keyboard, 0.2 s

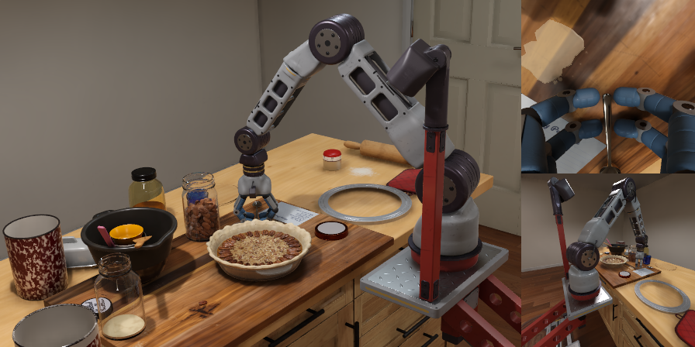R -57 870 1822, -1 100 0, -100 -1 3, 12, tips 18 -15 131, 18 13 131, -18 13 129, -18 -14 130. Base. Camera 890, -2 37 93, 100 5 0

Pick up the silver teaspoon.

> f6
